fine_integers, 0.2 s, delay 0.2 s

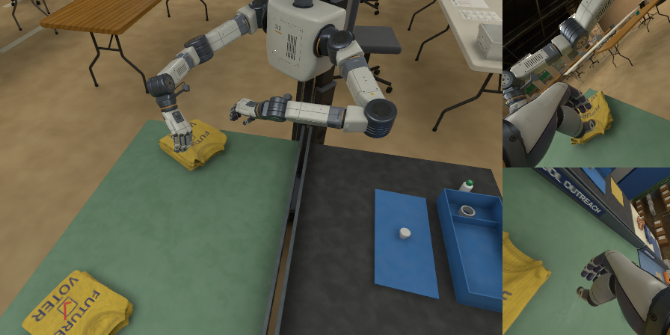R 688 26 972, 23 -10 -97, -16 98 -14, 21, tips 15 29 124, 21 65 125, 4 65 125, -13 65 122, -27 67 109. L 432 75 991, 7 -42 -91, -15 89 -42, 21, tips 15 -29 124, 21 -65 125, 4 -65 125, -13 -65 122, -28 -67 109. Camera 1078 882 1769, -46 -53 -71, -76 66 0
68811,2608,97228,-2607,29023,-1842,2113,1548,2862,12417,2116,6473,12532,425,6478,12534,-1250,6520,12186,-2741,6745,10896,43176,7549,99141,-2593,30228,-6738,2105,1496,-2873,12440,2121,-6471,12516,384,-6484,12539,-1262,-6527,12161,-2779,-6699,10916

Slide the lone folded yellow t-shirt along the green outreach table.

68903,2124,96920,-2602,29088,-1760,5732,1548,462,12417,2116,8873,12532,425,8478,12534,-1250,8520,12185,-2941,9045,10896,43199,7525,99105,-2582,30231,-6746,2116,1494,-2884,12439,2120,-6508,12519,381,-6528,12547,-1218,-6560,12156,-2772,-6705,10914
